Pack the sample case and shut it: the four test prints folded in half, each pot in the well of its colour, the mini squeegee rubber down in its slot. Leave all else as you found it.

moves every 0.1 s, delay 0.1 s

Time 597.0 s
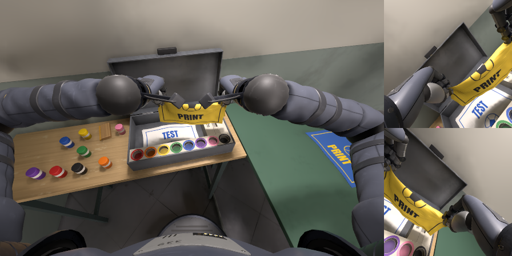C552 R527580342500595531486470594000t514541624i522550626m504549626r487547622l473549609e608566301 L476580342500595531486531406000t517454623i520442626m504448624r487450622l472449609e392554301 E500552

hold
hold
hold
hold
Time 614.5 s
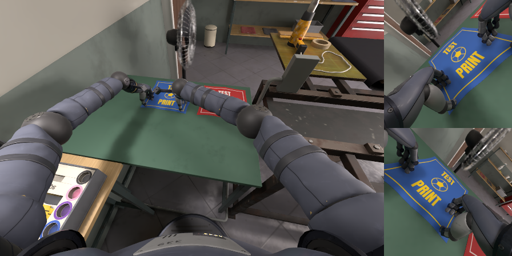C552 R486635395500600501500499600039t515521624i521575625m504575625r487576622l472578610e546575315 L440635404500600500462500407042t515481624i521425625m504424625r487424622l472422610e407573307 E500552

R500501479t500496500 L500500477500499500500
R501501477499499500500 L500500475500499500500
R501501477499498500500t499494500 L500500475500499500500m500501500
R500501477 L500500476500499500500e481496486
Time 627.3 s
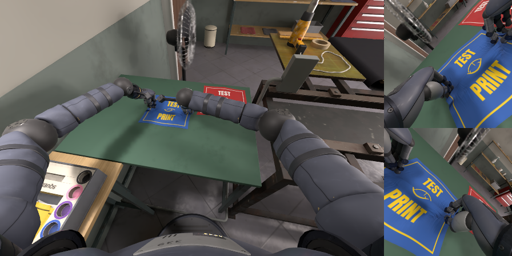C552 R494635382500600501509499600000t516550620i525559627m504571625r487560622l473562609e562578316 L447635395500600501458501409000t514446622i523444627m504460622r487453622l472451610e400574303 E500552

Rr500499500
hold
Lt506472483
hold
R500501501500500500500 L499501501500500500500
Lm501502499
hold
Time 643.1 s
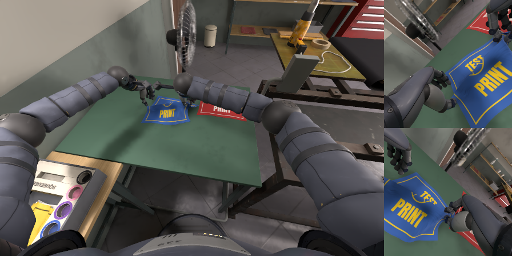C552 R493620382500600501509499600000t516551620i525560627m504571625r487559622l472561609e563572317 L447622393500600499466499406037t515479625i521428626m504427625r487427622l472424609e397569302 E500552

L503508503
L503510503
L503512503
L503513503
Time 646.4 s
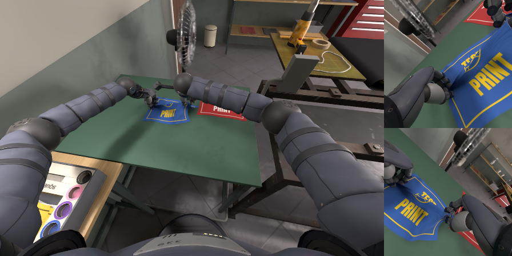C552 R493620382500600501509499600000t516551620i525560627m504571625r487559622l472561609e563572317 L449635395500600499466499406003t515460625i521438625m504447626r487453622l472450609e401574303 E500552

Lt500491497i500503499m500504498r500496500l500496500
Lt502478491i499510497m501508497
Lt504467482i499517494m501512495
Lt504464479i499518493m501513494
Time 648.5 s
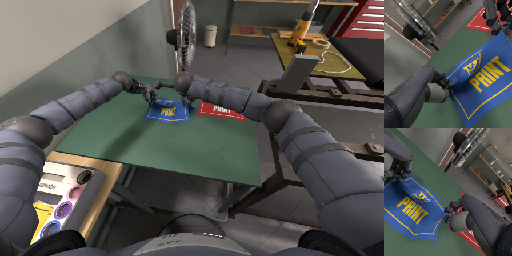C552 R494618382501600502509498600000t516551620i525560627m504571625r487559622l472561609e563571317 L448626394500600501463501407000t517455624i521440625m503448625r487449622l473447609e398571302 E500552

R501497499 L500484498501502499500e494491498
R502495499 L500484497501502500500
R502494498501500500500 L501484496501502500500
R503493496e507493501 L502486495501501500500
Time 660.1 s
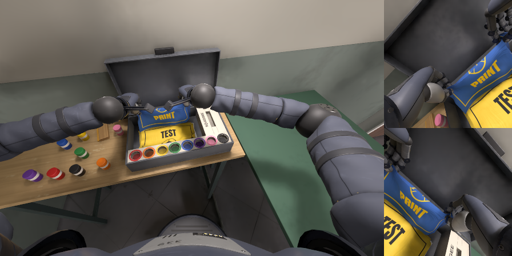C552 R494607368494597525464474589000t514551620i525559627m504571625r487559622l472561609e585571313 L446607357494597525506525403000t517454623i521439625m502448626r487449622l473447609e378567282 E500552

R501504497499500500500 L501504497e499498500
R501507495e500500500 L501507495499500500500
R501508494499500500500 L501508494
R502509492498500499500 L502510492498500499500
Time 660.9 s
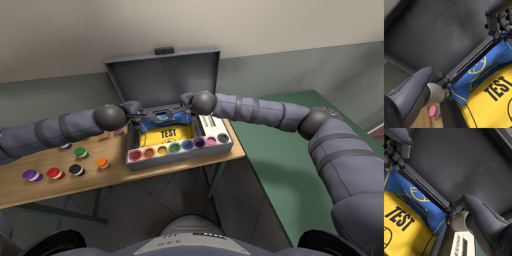C552 R496614361496598519463481591000t514551620i525559627m504571625r487559622l472561609e586574312 L447615350496598519506519402000t517454623i521439625m502448626r487449622l473447609e377568281 E500552

R503511488495500499500 L503510487495500499500
R503510488496500499500 L503510488496499499500
R503510487496500499500 L503510487496500499500
R503509487495500499500 L503509487495500499500
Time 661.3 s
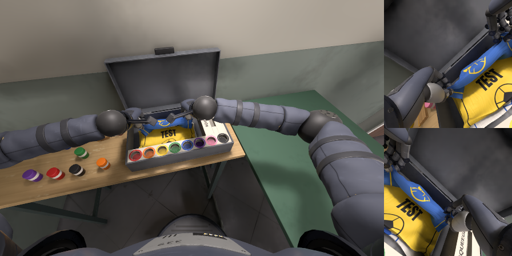C552 R497619355497599512463487592000t514551620i525559627m504571625r487559622l472561609e587575311 L449619344498599512507512401000t517454623i521439625m502448626r487449622l473447609e377569280 E500552

R503509486494499499500t505522487 L503509487495500499500
R503508487494499498500 L504508487494501499500
R503508487495500498500e501499500 L504508487494501499500
R502507486495500499500e501499500 L503507487494500499500
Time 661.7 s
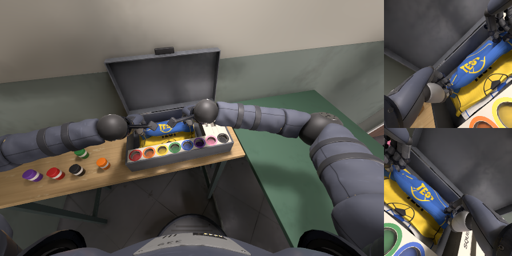C552 R498622350499600505462495592000t514551620i525558627m504571625r487559622l472561609e588576310 L450622339499600505506505400000t517454623i521439625m502448626r487449622l473447609e377570280 E500552

R502507486494499499500 L503507486495500499500
R502507488495499499500 L503507488495501499500
R502505491496500499500 L503506490496501499500
R502504493497500499500 L502504493497500499500
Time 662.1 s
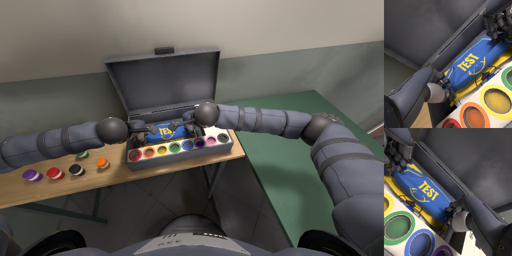C552 R499625344500600498461502592000t514551620i525558627m504571625r487559622l472561609e589576310 L451625334500600497505497400000t517454623i521439625m502448626r487449622l473447609e377571279 E500552

R501503495 L501503495498500499500
R501501497499500500500
R500500499499500500500
Lr500501500
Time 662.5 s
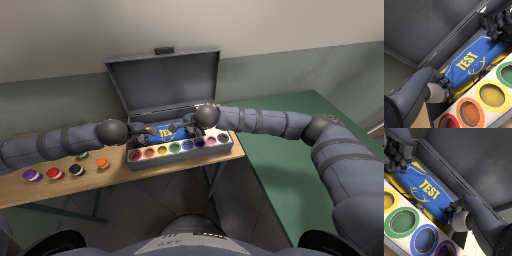C552 R500626342501600495461505592000t514551620i525558627m504571625r487559622l472561609e589577309 L452626332502600495505495400000t517454623i521439625m502448625r487449622l473447609e377571279 E500552

hold
hold
Ri495476490 Lt503469482
Rt504512494i496483493r500501500l500502500 Lt501479488i499513495m502505496r500496500l499496500
Rt502492502i497496497m500494500r500504500l500505500 Lt499500498i500504499m501495499r500492500l501494500
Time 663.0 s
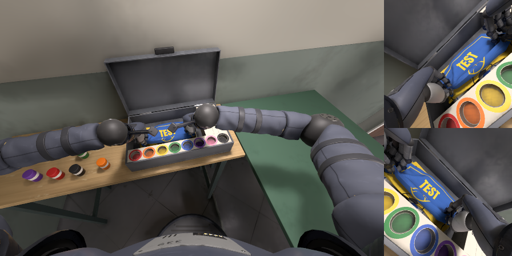C552 R499626343501600495461505592000t513551620i523559627m504571625r487559622l472561609e589577309 L452626332501600495505495400000t517454623i521439625m502448625r487450622l473447609e377571279 E500552

Rt503478505i499506499r500507500l500507500 Lt498515501i500497501m501489500r500487500l500488500
Rt503475505i498507499m500496501 Lt497518501i500497500m501488500r500489500l500491500
Rt502478503i499509500 Lt496518502i500496501m501489501l499492500
Rt500492501i500504500 Lt499507500i500498500m500496500
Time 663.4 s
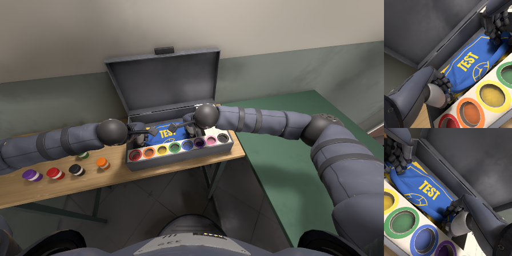C552 R499626343501600495461505592022t516528625i521565625m504566625r487566622l472568609e589577309 L452626332501600495505495400019t515470624i521436625m504436625r487436621l473435609e377571279 E500552

Rt500499500i500501500 Lt500501500
Rt500502500 Lm500502500
hold
hold
hold
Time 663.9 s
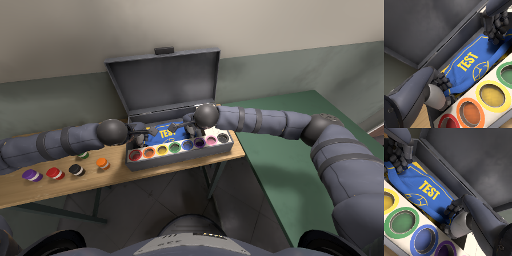C552 R499626343501600495461505592023t516527625i521566625m504566626r487566622l472568609e589577309 L452626332501600495505495400020t515471624i521436625m504436625r487435621l472433609e377571279 E500552

R501499499499500500500 L500499499499500500500
R501497499498500499500 L500497499497500500500
R500495499497500499500 L501495499496500499500
R500493499496500499500 L501493498496500499500
R500492498495500499500 L500492498496500499500
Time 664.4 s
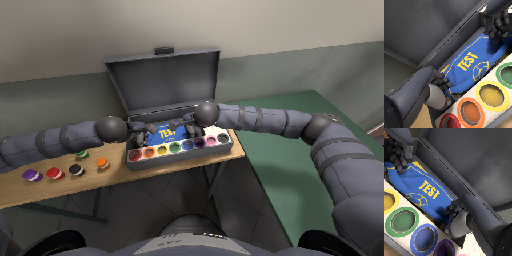C552 R500625342502600492461508592023t516527625i521566625m504566626r487566622l472568609e589576310 L452625331502600492505492400020t515471624i521436625m504436625r487435621l472433609e377570279 E500552

R500491497496500499500 L500491498496500499500
R501490497 L501490498e500492503
R501489498499500500500 L501489498
R501489499 L500489498
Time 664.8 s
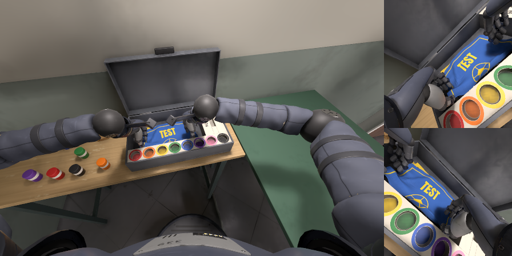C552 R500621341503599487462513591023t516527625i521566625m504566626r487566622l472568609e588574311 L452622330503599487505486401020t515471624i521436625m504436625r487435621l472433609e377568280 E500552

R500489499 L500489498
R500488499502500500500 L500488499501500500500
R500487500503500501500 L500487500503500501500
R500486501505500501500 L500486501505500501500
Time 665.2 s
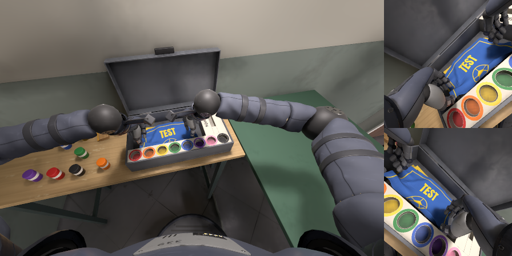C552 R500616341503599488462512592023t516527625i521566625m504566626r487566622l472568609e589571311 L452616330503599488505488401020t515471624i521436625m504436625r487435621l472433609e376565280 E500552

R500485502506500501500 L500485503506500501500
R499486502506500501500e503492501 L499486503506500502500
R499488503505500501500e503492501 L499488502505500502500
R500491502504500501500 L500491501504500501500
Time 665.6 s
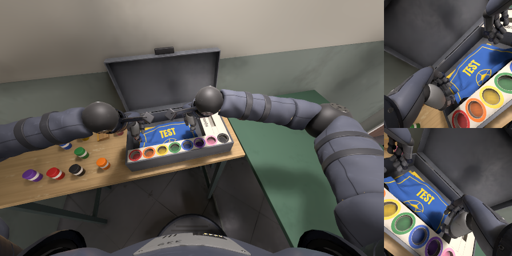C552 R500610342501600496461504592023t516527625i521566625m504566626r487566622l472568609e589568312 L452610331501600496505496400020t515471624i521436625m504436625r487435621l472433609e376564280 E500552

R500494501503500501500 L500494501503500500500
R500497501 L500497501
hold
R500500500
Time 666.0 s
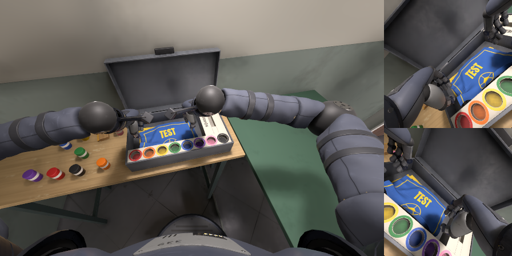C552 R499608343500600500461500592023t516527625i521566625m504566626r487566622l472568609e590568312 L452608332500600500505500400020t515471624i521436625m504436625r487435621l472433609e376564280 E500552

hold
hold
B500500496
B500500489
B500500480
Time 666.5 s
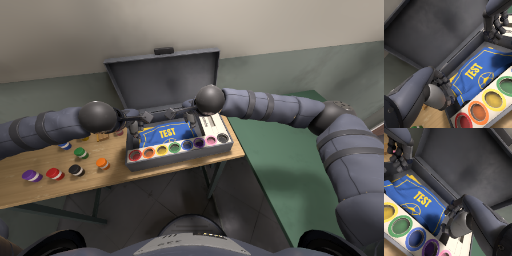C552 R500608343500600500461500592023t516527625i521566625m504566626r487566622l472568609e590568312 L452608332501600500505500400020t515471624i521436625m504436625r487435621l472433609e376564280 E500552

B500500473
R502500500 L502499500500500501500 B500500465
B500500458
B500500451
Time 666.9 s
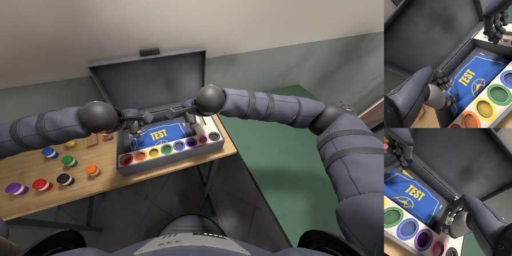C552 R500608343500600500461500592023t516527625i521566625m504566626r487566622l472568609e588568313 L452608332500600500505500400020t515471624i521436625m504436625r487435621l472433609e375564278 E500552

B500500446
L501500500 B500500440
B500500434
R501500500 B500500429
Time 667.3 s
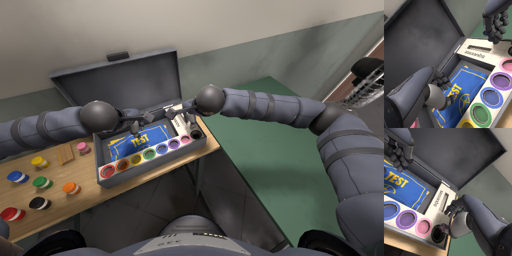C552 R500608342500600500461500592023t516527625i521566625m504566626r487566622l472568609e590568312 L452608332500600500505500400020t515471624i521436625m504436625r487435621l472433609e376564281 E500552

B500500426
B500500423
L500500500 B500500420
B500500417
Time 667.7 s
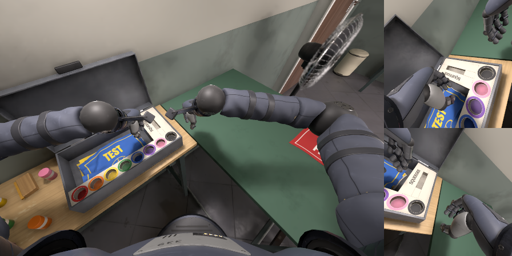C552 R500608343500600500461500592023t516527625i521566625m504566626r487566622l472568609e590568312 L452608332500600500505500400020t515471624i521436625m504436625r487435621l472433609e376564281 E500552

B500500416
B500500416
B500500416
B500500417
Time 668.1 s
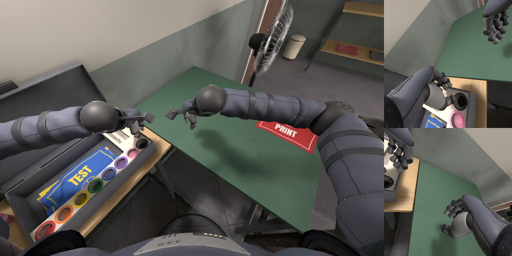C552 R500608343500600500461500592023t516527625i521566625m504566626r487566622l472568609e587568314 L452608332500600500505500400020t515471624i521436625m504436625r487435621l472433609e374564277 E500552

B500500419
B500500422
B500500425
B500500429
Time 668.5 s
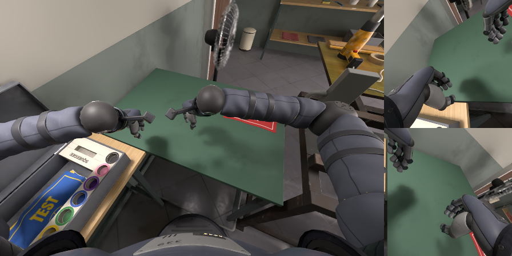C552 R500608343500600500461500592023t516527625i521566625m504566626r487566622l472568609e590568311 L452608332500600500505500400020t515471624i521436625m504436625r487435621l472433609e376564281 E500552

B500500434
B500500439
B500500445
B500500451
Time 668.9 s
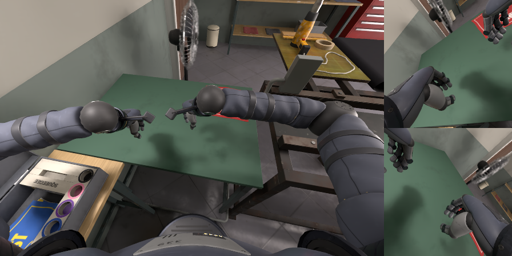C552 R500608343500600500461500592023t516527625i521566625m504566626r487566622l472568609e588568313 L452608332500600500505500400020t515471624i521436625m504436625r487435621l472433609e375564278 E500552

B500500458
B500500465
B500500473
R499499500 L499500499 B500500480
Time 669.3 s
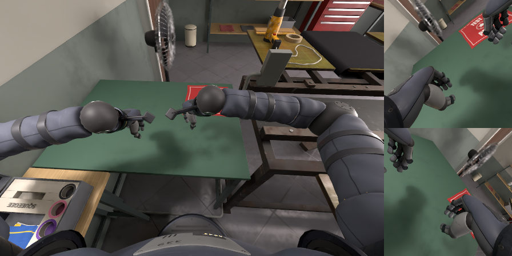C552 R500608343500600500461500592023t516527625i521566625m504566626r487566622l472568609e590568312 L452608332500600500505500400020t515471624i521436625m504436625r487435621l472433609e376564281 E500552

B500500488
R498500499 L498500499
hold
hold
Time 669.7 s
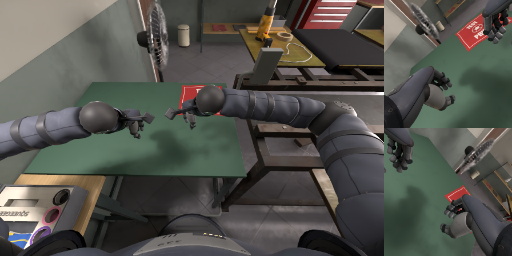C552 R499608342500600500461500592023t516527625i521566625m504566626r487566622l472568609e590568312 L452608332500600500505500400020t515471624i521436625m504436625r487435621l472433609e376564280 E500552

hold
hold
R503501503t499496500i500504500m500505500r500505500l500505500 L503501504t500505500i500494500m500494500r500494500l500494500
R506502507500501500500t499491500i500509500m500509500r500509500l500510500 L506502509500501500500t500511500i500489500m500489500r500489500l500489500
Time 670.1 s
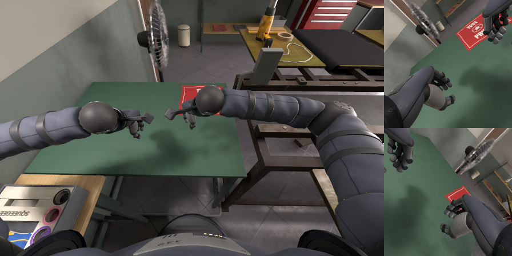C552 R499608342500600500461500592023t516527625i521566625m504566626r487567622l472568609e590568312 L452608332500600500505500400020t515471624i521436625m504436625r487435621l472433609e376564280 E500552

R510503512500502500500 L510503515500503500500t500510500
R513504516500503500500 L513504520500503500500
R517505519500503500500 L516505525500503500500
R519506522500503500500 L519506529500504500500
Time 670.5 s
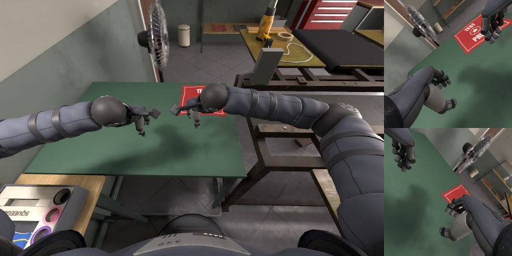C552 R504609348500600500464500593041t514519625i521575625m504575626r487575622l472578610e592568311 L456609339500600499502499400041t515481624i521425625m504425625r487425621l472423610e379565285 E500552

R520507524500504500500 L520506531501505500500
R520507524500504500500 L520506531501505500500
R520506524501504500500 L520506531501504500500e520502520
R520506524501504500500 L521506530500504500500
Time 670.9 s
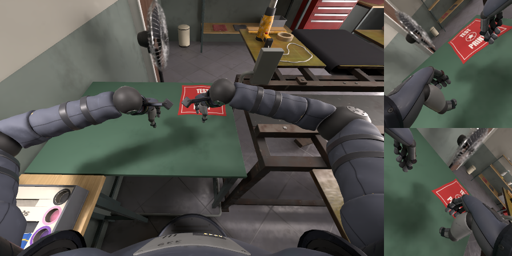C552 R514613360500600500470500595041t514519625i521575625m504575626r487575622l472578610e597569308 L466613354499600500494500400042t515482624i521425625m504425625r487424621l472422609e390568296 E500552

R520506524500504500500 L520506530500504500500
R520506523500504500500e504498498 L520507531501505500500
R520507523500504500500e505496498 L520506531501505499500
R520507524501504500500e504498498 L520506530501504499500
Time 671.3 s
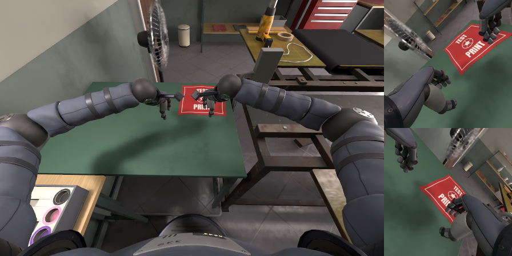C552 R521615369500600500475501597041t514519625i521575625m504575626r487575622l472578610e599569307 L474615366499600500488500401042t515482624i521425625m504425625r487424621l472422609e398569302 E500552

R520507524501504500500e501502499 L520507530501505500500
R519508524500505500500 L520508531501505500500
R519510524500504500500 L519509530500504500500
R517511523 L518511529500503499500
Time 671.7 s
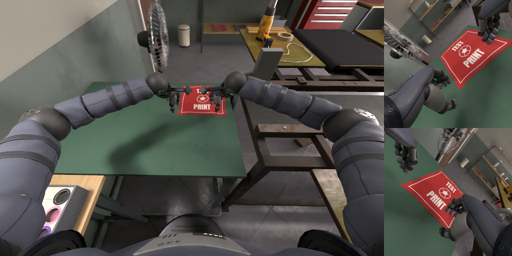C552 R530618379500600500482500598041t514519625i521575625m504575626r487575622l472578610e599569306 L482619379499600500481500402042t515482624i521425625m504425625r487424621l472422609e409570309 E500552

R515514522501502500500 L516514526
R513516520 L513517523501501500500
R511518518 L511518519
R508518515 L509518515
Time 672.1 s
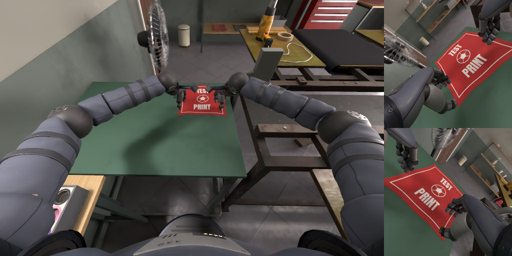C552 R537626390500600500484500599041t514519625i521575625m504575626r487575622l472578610e597572307 L490626391500600499478499402042t515482624i521425625m504425625r487424621l472422609e423573314 E500552

R506518511 L506518511
R503516507 L503516507e510504501
R501513503 L501513503e505502500
R500510500 L501509501
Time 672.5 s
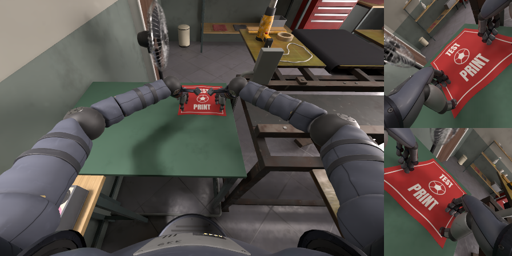C552 R538633393500600500484500599041t514519625i521575625m504575626r487575622l472578610e594575307 L491633394500600500478500402042t515482624i521425625m504425625r487424621l472422609e428576314 E500552

R500506499 L500506500
R500504500 L500504500
Rt501500500
hold
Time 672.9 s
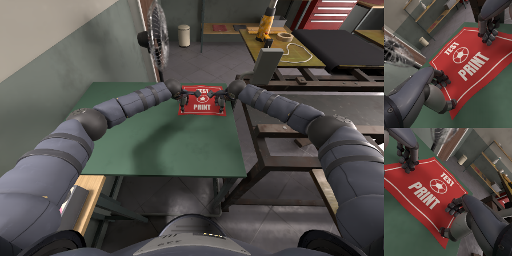C552 R538635393500600501484499599041t514518625i521575625m504575626r487575622l472578610e594576308 L492635395500600500478500402042t515482624i521425625m504425625r487424621l472422609e429577315 E500552

hold
hold
R500502496 L499502496
R499502493 L498502492
R497502488t501499500 L496502488t500500501
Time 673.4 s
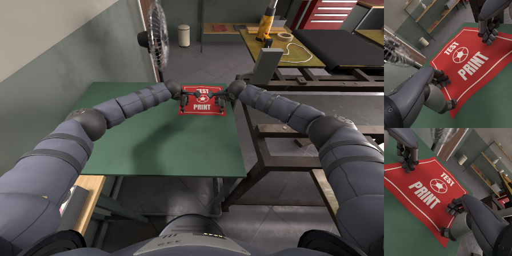C552 R538635392500600501484499599039t514521624i521575625m504575626r487575622l472578610e595576307 L491635393500600500478500402042t515481624i521425625m504423625r487424621l472422609e427577314 E500552

R495502484 L495502484
R494502479t502496500m501500499e511499494 L494502479
R494502476t502495500 L494502476t499503500m500503500
R494502475 L493502475500499500500
